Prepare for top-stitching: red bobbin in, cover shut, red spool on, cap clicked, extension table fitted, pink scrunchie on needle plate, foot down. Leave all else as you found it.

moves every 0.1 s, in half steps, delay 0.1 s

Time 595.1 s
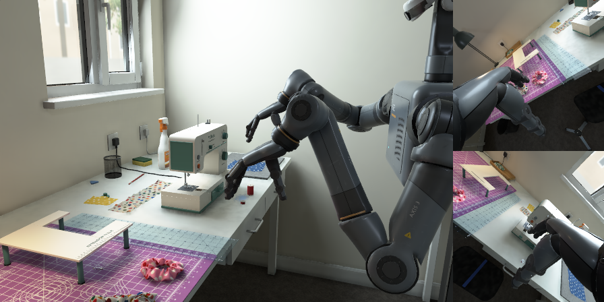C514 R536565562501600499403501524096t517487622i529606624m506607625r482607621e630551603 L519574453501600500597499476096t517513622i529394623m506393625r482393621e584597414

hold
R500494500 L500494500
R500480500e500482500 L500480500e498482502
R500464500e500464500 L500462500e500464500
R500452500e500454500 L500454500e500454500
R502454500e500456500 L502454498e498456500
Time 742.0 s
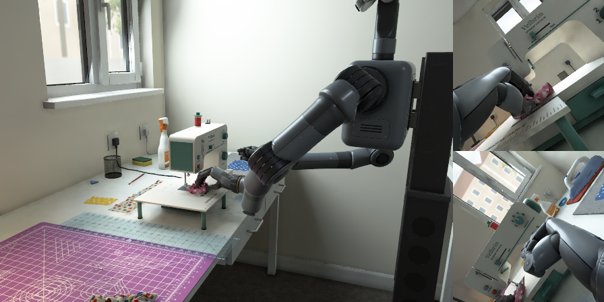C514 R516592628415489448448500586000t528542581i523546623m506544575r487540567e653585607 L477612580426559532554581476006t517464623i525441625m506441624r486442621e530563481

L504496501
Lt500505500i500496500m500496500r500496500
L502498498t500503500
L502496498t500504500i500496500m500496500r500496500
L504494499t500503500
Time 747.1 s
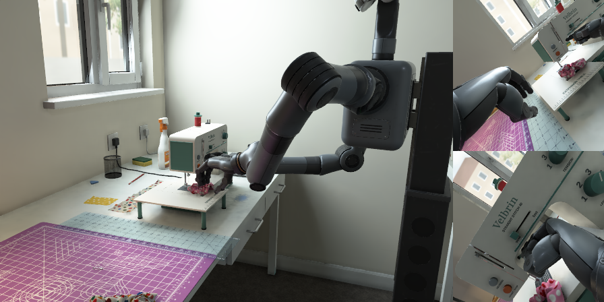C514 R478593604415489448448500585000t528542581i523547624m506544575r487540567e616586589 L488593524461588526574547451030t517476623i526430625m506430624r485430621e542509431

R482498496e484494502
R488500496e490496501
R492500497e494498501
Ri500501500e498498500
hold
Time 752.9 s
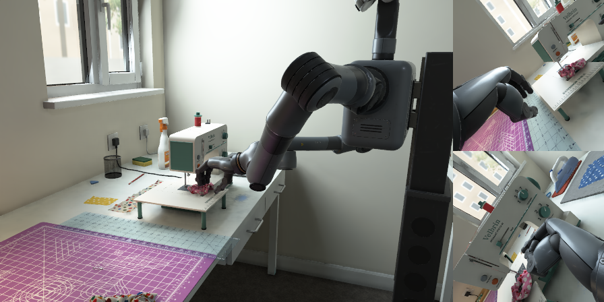C514 R507595609407504464465516592000t524544581i523547624m506544575r487540567e644576628 L488592524461588526574547451030t517476623i526430625m506430624r485430621e542509431

hold
hold
hold
hold
hold
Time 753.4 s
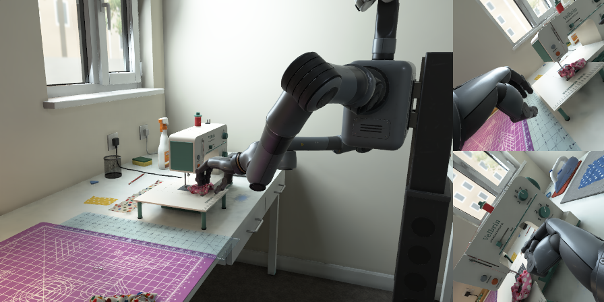C514 R507595609407503464465516592000t524544581i523547624m506544575r487540567e644576628 L488592524461588526574547451030t517476623i526430625m506430624r485430621e542509431

hold
hold
hold
hold
hold
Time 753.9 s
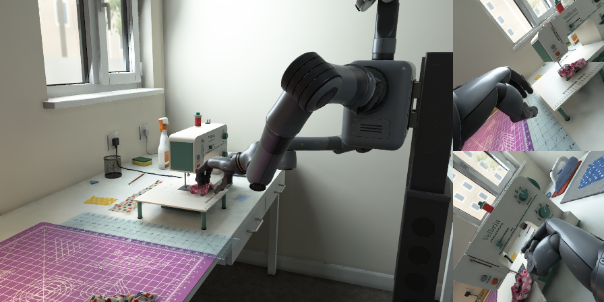C514 R507595609407503464465516592000t524544581i523547624m506544575r487540567e644576628 L488592524461588526574547451030t517476623i526430625m506430624r485430621e542509431

done
